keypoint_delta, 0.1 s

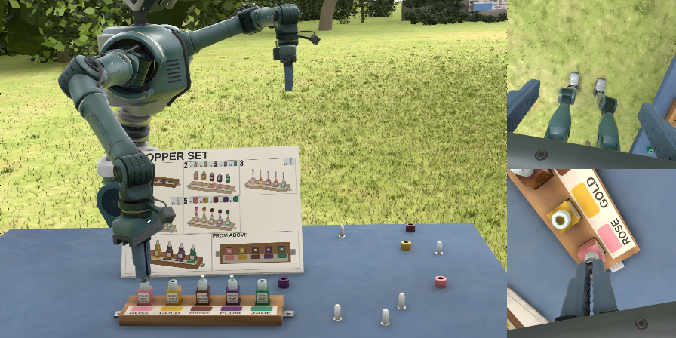R -245 521 1223, 0 100 0, -43 0 -90, 5. L 98 262 2006, 0 100 0, -8 0 -100, 110. Base. Camera 612, -1 25 97, 100 4 0

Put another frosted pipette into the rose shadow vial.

R500506500498500495502500505 L500500500 B500500500
